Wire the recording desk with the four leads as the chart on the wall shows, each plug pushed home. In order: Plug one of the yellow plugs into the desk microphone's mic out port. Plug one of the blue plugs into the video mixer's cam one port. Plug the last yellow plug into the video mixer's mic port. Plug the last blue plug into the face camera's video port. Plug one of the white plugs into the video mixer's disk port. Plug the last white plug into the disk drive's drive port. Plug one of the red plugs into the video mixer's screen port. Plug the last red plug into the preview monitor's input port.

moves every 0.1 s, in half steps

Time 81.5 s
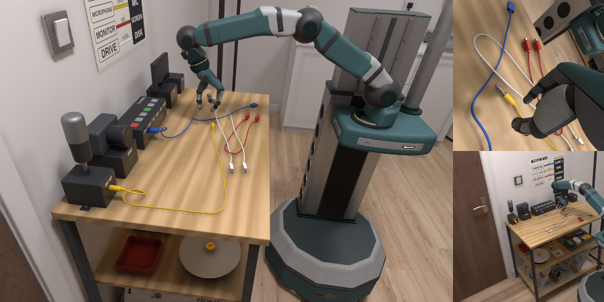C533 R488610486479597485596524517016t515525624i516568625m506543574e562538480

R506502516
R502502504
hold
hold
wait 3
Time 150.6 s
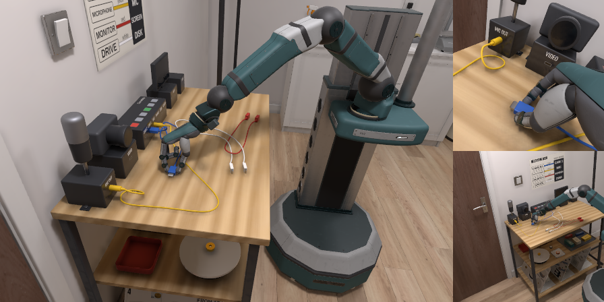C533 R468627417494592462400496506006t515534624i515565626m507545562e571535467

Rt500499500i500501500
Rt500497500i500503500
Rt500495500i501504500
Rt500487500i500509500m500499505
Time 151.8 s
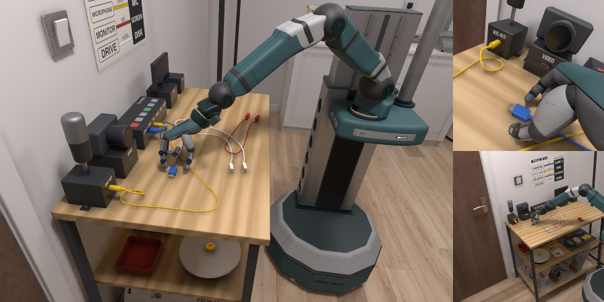C533 R469622418493592462400496507028t515516624i515573626m506544573e572533468

R544452524t500505500m500500501
R543462522t500505500
R532476517500500500500t500503500
R516488508
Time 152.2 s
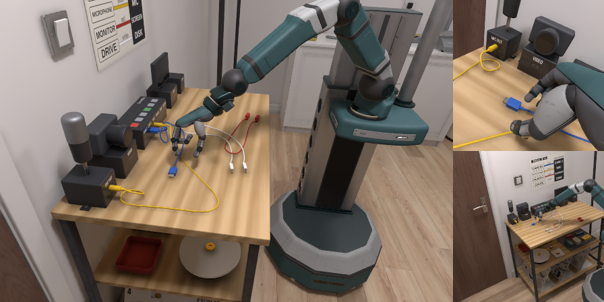C533 R477615422493592462400495507023t515521624i515573626m506543574e580524471

hold
hold
hold
R511500505
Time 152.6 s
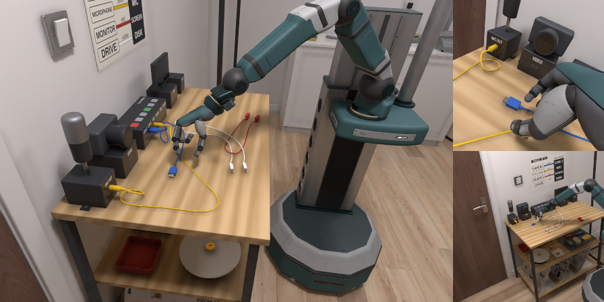C533 R478615422493592462400495507023t515521624i515573626m506543574e580523471

R524500511
R533498515
R536498514
R530500513
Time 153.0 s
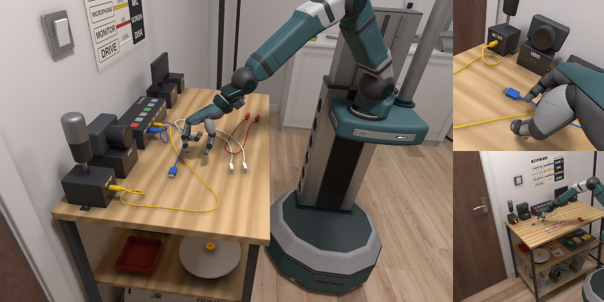C533 R485615425493592462400495507023t515521624i515573626m506543574e584519473

R522500510
R511500505
hold
R500500500
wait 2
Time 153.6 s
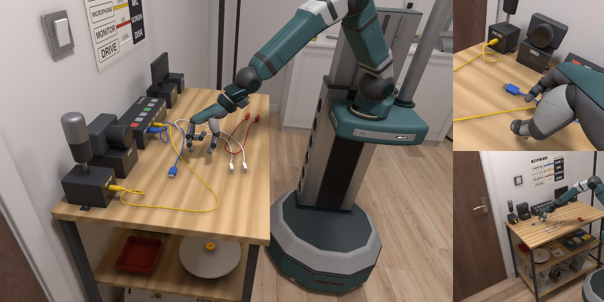C533 R487615426493592462400495507023t515521624i515573626m506543574e586518474

B503500500
B508500500
R501502498500500500500 B513500500
B519500499
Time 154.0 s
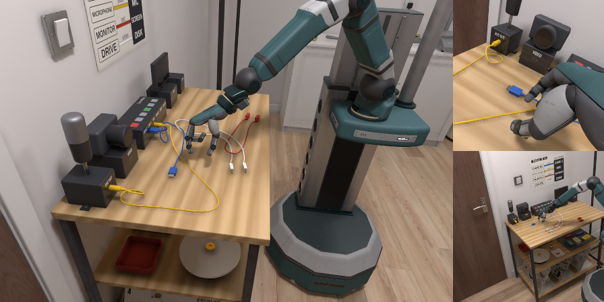C533 R487615423493592462400495507023t515521624i515573626m506543574e586518471

R500500500 B525500499
B530500499
B535500499
B540500499
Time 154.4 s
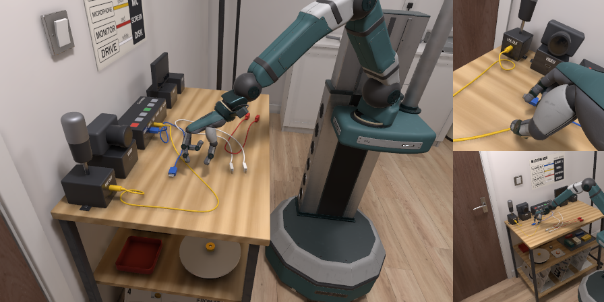C533 R485615411493592462400495507023t515521624i515573626m506543574e584518459

B545500499
B550500499
B554500499
B558500499
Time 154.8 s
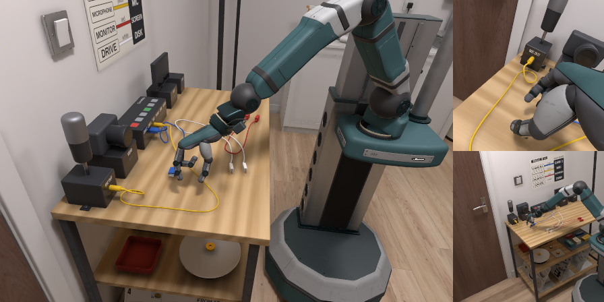C533 R482615391493592462400495508023t515521624i515573626m506543574e582518438

R500500500 B561500499
B564500499
B568500499
B570500499
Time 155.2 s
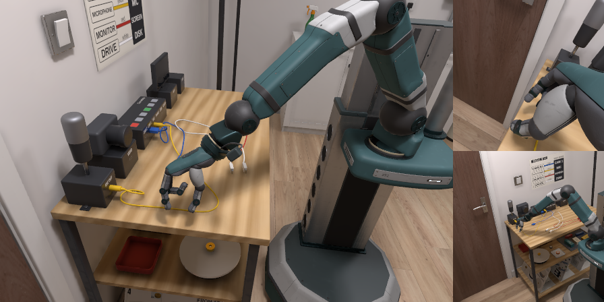C533 R479615365493592462400495508023t515521624i515573626m506543574e579518411

B572500499
B573500499
B575500499
B576500499
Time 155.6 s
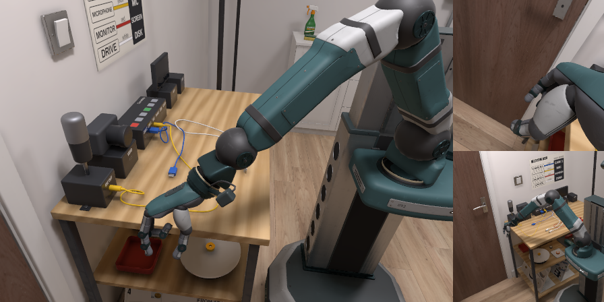C533 R475615334493592462400495508023t515521624i515573626m506543574e575518380

B576500499
B576500499
B575500499
B574500499
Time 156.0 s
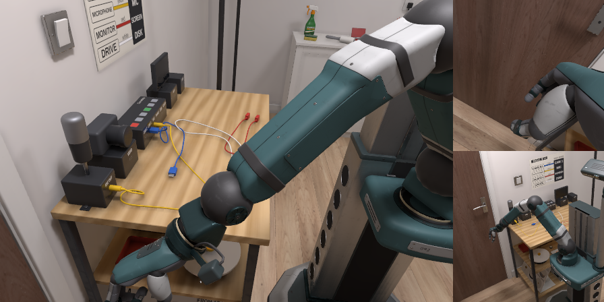C533 R471615302493592462400495508023t515521624i515573626m506543574e570518348

B573500499
B571500499
B569500499
B566500499
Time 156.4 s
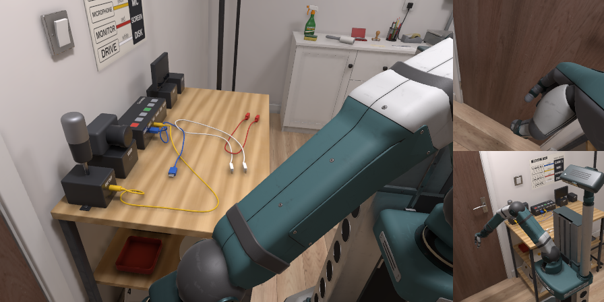C533 R467615272492592462400495509023t515521624i515573626m506543574e566518318

B564500500
B560500500
B556500499
B552500499
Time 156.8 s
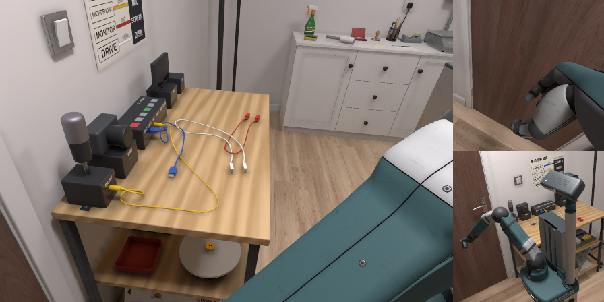C533 R463615247492592462401495509023t515521624i515573626m506543574e563518293

B548500499
B544500500
B539500500
B534500500
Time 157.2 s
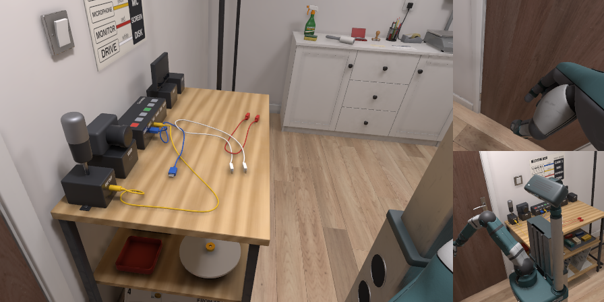C533 R460615228492592462401495509023t515521624i515573626m506543574e561518274

B528500499
B523500499
B517500500
B511500500
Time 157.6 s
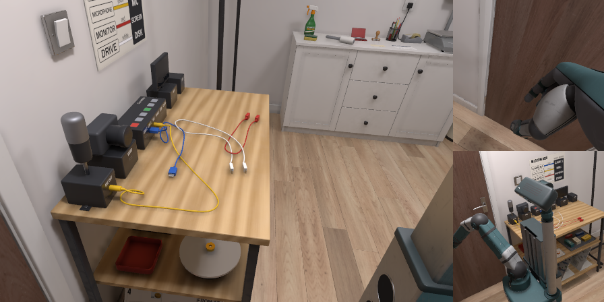C533 R459615218492592462401495509023t515521624i515573626m506543574e559518264

B506500501
B502500497
B500500488
B499500474
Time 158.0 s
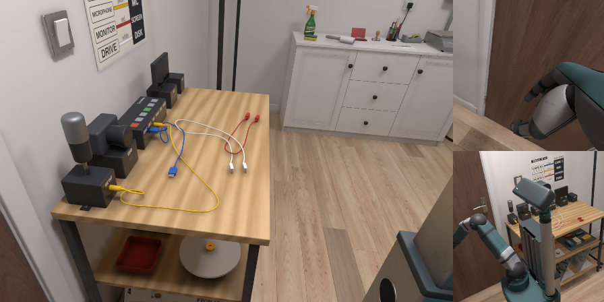C533 R458615219492592462401495511023t515521624i515573626m506543574e558518263

R499500502 B500500461
R499500502 B500500449
R499500502 B500500439
B500500431
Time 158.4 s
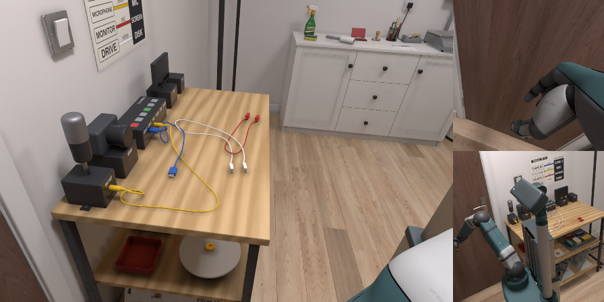C533 R448615242486592464403495525023t515521624i515573626m506543574e554518271

B500500426
R500500500 B500500423
B500500423
B500500424
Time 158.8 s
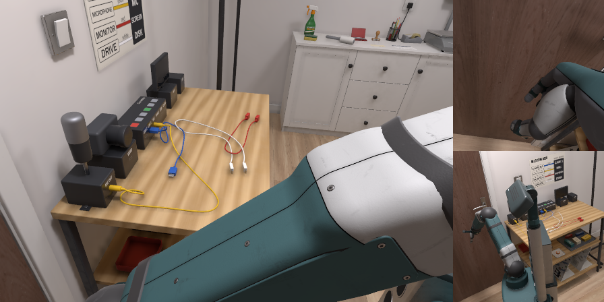C533 R440615279479592468411495546022t515521624i515573626m506543574e550518284

B500500428
B500500435
B500500444
B500500454
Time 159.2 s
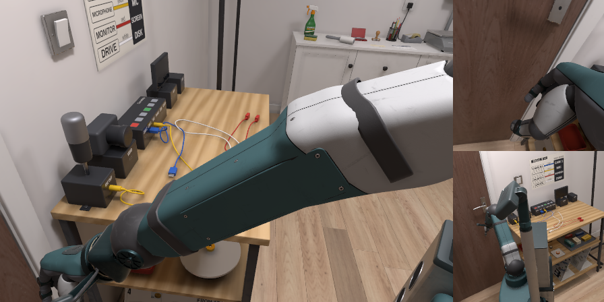C533 R440615313473592473422495562022t515521624i515573626m506543574e549518296

R500500500 B500500466
B500500479
R501500498
R499500497
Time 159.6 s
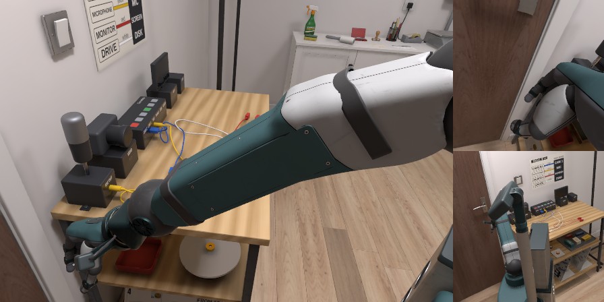C533 R442615324471592475426495568022t515521624i515573626m506543574e549518300

hold
R500500500
hold
hold
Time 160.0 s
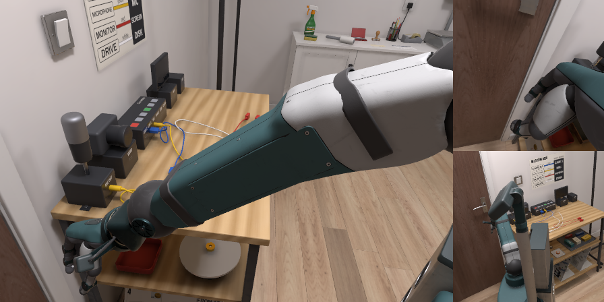C533 R442615324471592475426495567023t515521624i515573626m506543574e549518300

R508500517506496499500
R514500536514492497500
R522500560521490494500
R530500578527486492500
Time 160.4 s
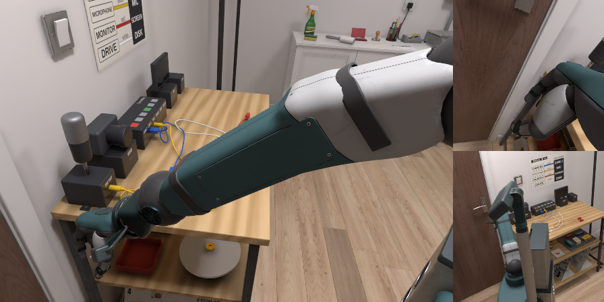C533 R445615333475595484422490562022t515521624i515573626m506543574e550518302

R536500594533482491500
R540502602537482488500
R541502607538480487500
R543502608537480484500
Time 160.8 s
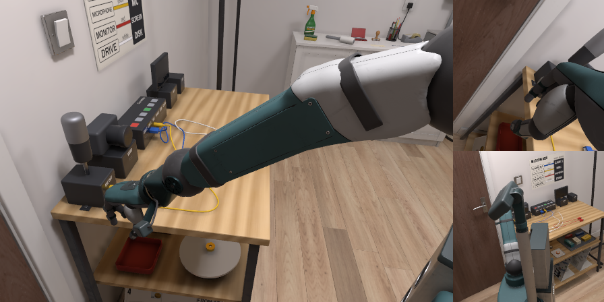C533 R454616355485599507413483546022t515521624i515573626m506543574e553518308

R543502608537480484500
R543504608537480484500
R543504608537480481500
R543504608535482480500
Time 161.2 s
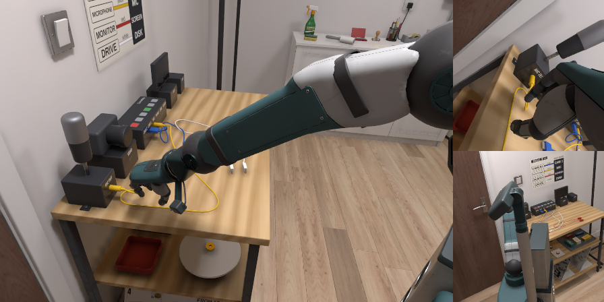C533 R463616379495595532405485529022t515521624i515573626m506543574e554519315

R543504608536482478500
R543504605534480477500
R539504596531482480500
R535504581527486482500
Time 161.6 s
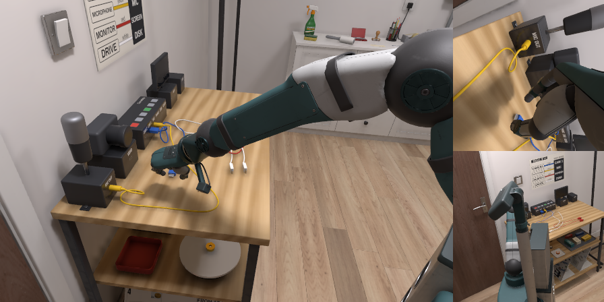C533 R471617400503585552401495513022t515521624i515573626m506543574e555523323

R527502561519490486500
R518500541513494492500
R510500521508496496500
hold
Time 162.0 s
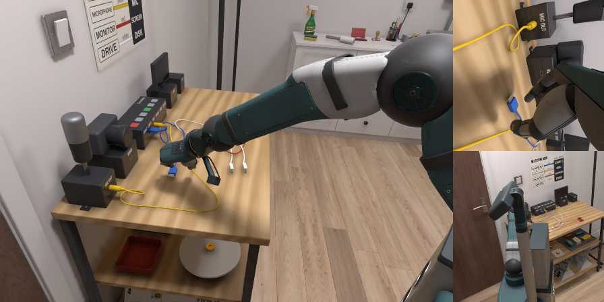C533 R475617408505580559400500508022t515521624i515573626m506543574e555525326

hold
hold
R489508512t500501500i500495499
R477516523t501506499i501491498m500500498
R469522532t500501500i500496499m500500501
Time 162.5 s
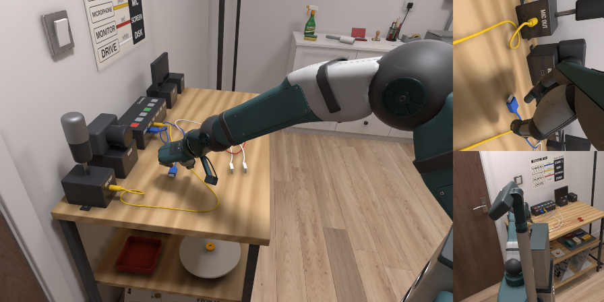C533 R473619410505580559400500508019t515522624i515569625m506543574e553528328

R466526533t500501500i500501500m500500501
R474530528500500500500i500504501
R486532522
R496528514500502500500
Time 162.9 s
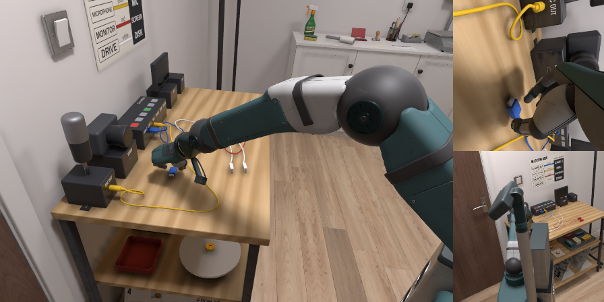C533 R467625416506580559400501509019t515523624i515571625m506543575e549536333

R499524509
R499514504
hold
R500506500500500500500
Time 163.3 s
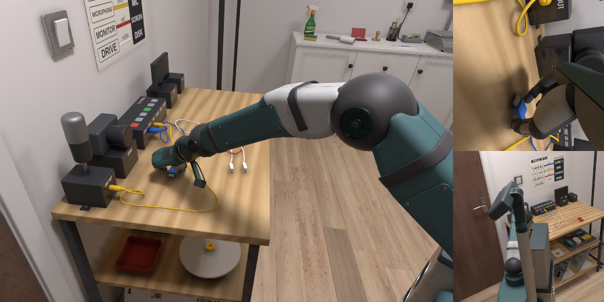C533 R467628417506580559400500509019t515523624i515570625m506543575e548538334

Rt500504500i500495500
hold
Rt500505500i500495500
Rt500504500i500494500
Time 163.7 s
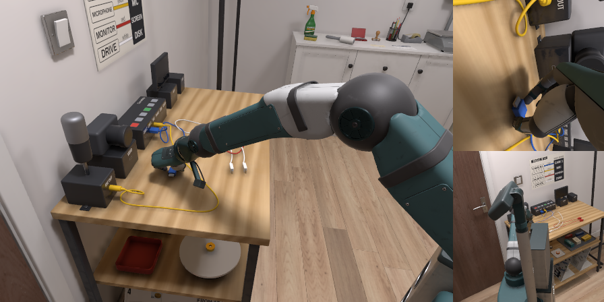C533 R467628417506580559400500509014t514527624i515568626m506543575e548538334

Rt501504500i501494500
Rt501504500i501493499
Rt500504500i501492499
R504506501i501492499
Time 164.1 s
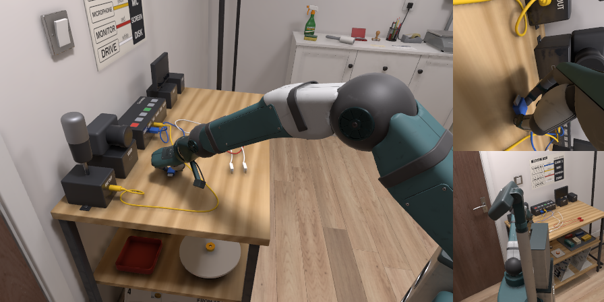C533 R467628417505580560400500509009t515530624i515564626m506543575e548538334

Rt501500500i500497499
Rt501504499i501493498m500500499
R504504501t501508497i502489496m500500497
Rt501511497i502487496
R502504501m500500497
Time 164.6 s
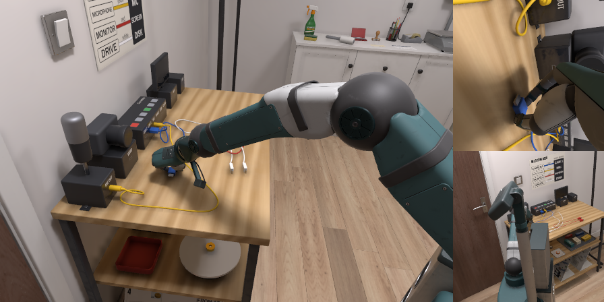C533 R467628417506580559400500509007t515531624i515562625m506544572e548538334

Rm500500497
Rm500500497
Rm500500497
hold
Rm500500497
R502502501494504501500t501508498i501491498m500500497
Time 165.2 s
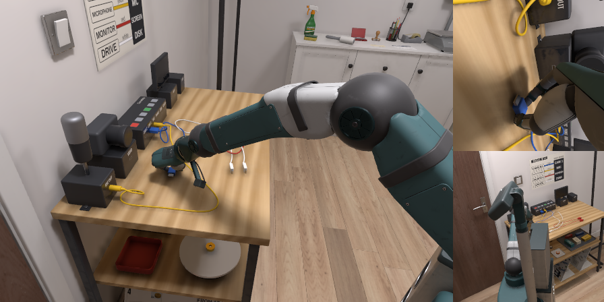C533 R467628417506580559400500510007t515531624i515562625m506544567e548538334

R501502503484512502500t501507498i501492498m500500497
R501502506475520505500t501505499i501493499m500500497
R500502507467528507500i501494499m500501498
R502502508463534509500t501504499i501495499m500501499
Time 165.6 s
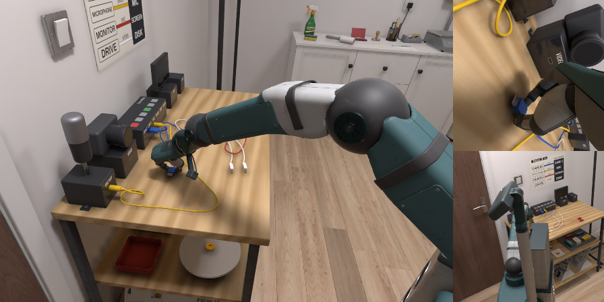C533 R467627418511590541403499526008t515530624i515562626m506544564e547540336

R502502508464538510500m500500501
R504504508467540514500i500496499m500500502
R504504508468542515500t501504499
R504504508470544516500i500497499m500500502
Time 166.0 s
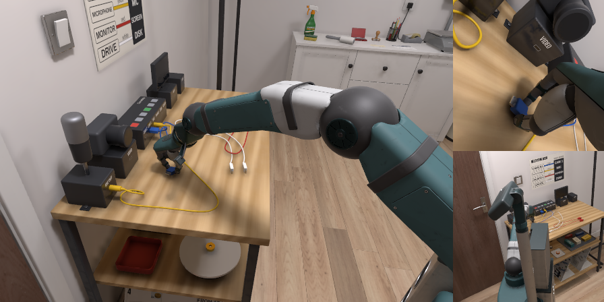C533 R467627418509598516415499553009t515530624i515562626m507544566e547544338

R506504506472544517500
R507504504475544519500
R508504506478544522500
R508504506479544524500m500500501
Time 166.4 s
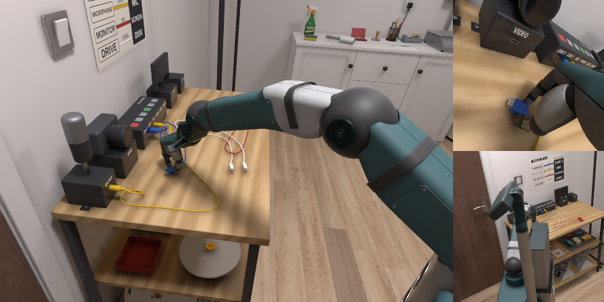C533 R467627419496600498436499577009t515530624i515562625m507544567e547545340

R507506504481544525500
R508506503482542527500
R509506501484542530500t502504499
R510506499486542532500
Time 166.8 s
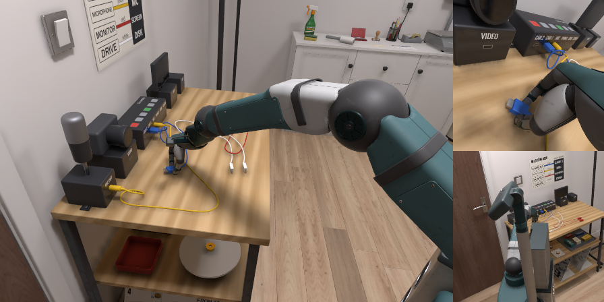C533 R468627419473596490463499593008t514531624i515563626m507544567e550542339

R508508498487540534500
R508508498490538537500
R509510497491536539500
R509510497494534542500
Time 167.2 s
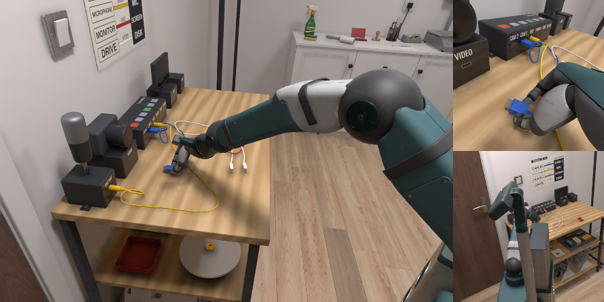C533 R468627419445584495490499599008t516531624i515563626m507544567e552538338

R509512497496530543500
R508512496499526545500
R508514496499524548500
R506514494501520549500
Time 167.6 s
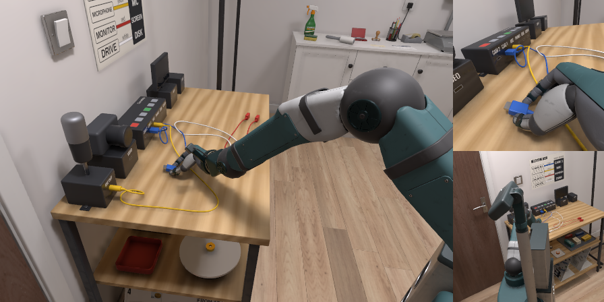C533 R469628419421561507508499600008t516531624i515563626m507544567e552538338

R506514494504516548500
R505512496502512540500
R502510497502508530500
R502508497502504518500
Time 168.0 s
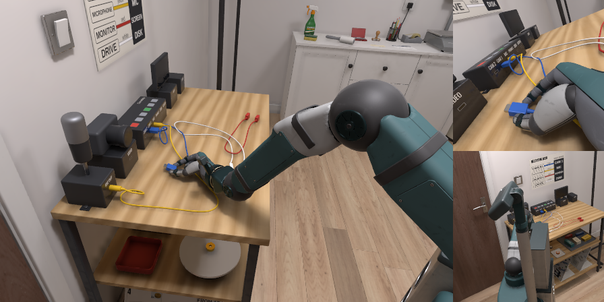C533 R469628419409538515516499599008t516531624i515563626m506544568e550543340

hold
hold
R499506497
R499496497t500506499i502491498
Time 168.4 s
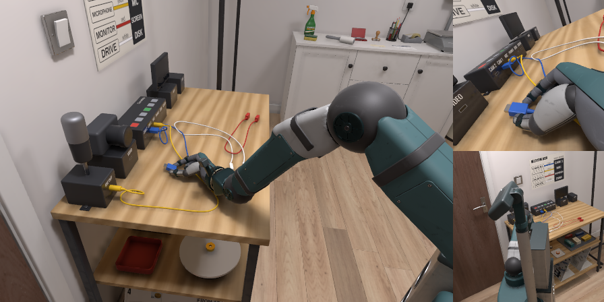C533 R469628418408536516516499599008t516531624i515563626m506544568e550543341

R499480497t500511497i502487496m500500499
R495460497t500512497i502486496m500500497
R488444497499498502500t500511497i501488496
R482442495t500507499i501493498m500500497
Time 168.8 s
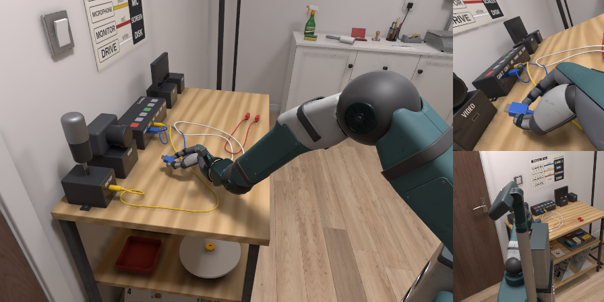C533 R467619418408536515516499599008t515530624i515562625m506544565e551539338

R480446494t501505499i501494498
R484456494500498500500m500501500
R489470498m500500501
R494486498
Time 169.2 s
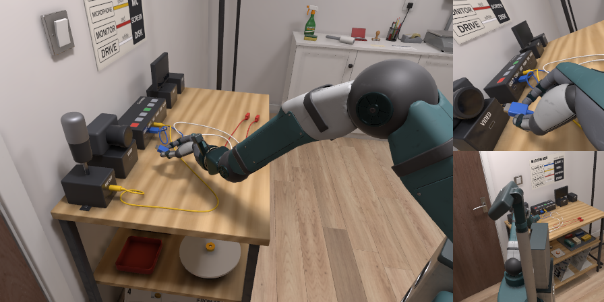C533 R464611417408536513514500599009t515530624i515562625m506545564e553534335

hold
R498498499500500500500
R500500500
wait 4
R505504489501496488500
